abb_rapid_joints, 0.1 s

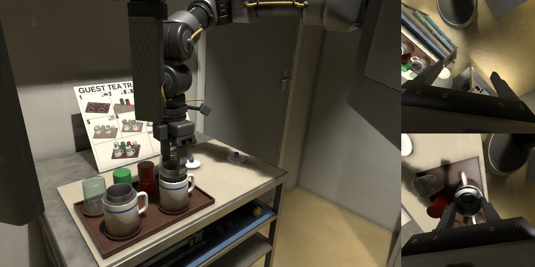R joints 94 23 -115 106 -66 -2 118, 483 -178 137, 0 0 -100, -80 59 0, 56. L joints 138 37 -115 138 -66 29 -171, 372 240 388, 0 0 -100, 0 100 0, 110. Torso joints 870. Base. Camera 286 361 442, 22 -91 -36, -97 -24 2
T_ROB_R: MoveAbsJ [94.2,23.3,-115.4,106.1,-66.2,-2.5,117.9], vmax, fine, tool0;
T_ROB_R: g_MoveTo 55.7;
T_ROB_L: MoveAbsJ [137.9,37.1,-115.3,137.9,-65.6,29.0,-171.3], vmax, fine, tool0;
T_ROB_L: g_MoveTo 110.0;
Set_torso [870.3];
Set_base [0.0,0.0,0.0];

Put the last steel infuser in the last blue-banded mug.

T_ROB_R: MoveAbsJ [92.4,23.1,-115.9,105.1,-65.3,-4.1,117.0], vmax, fine, tool0;
T_ROB_R: g_MoveTo 44.3;
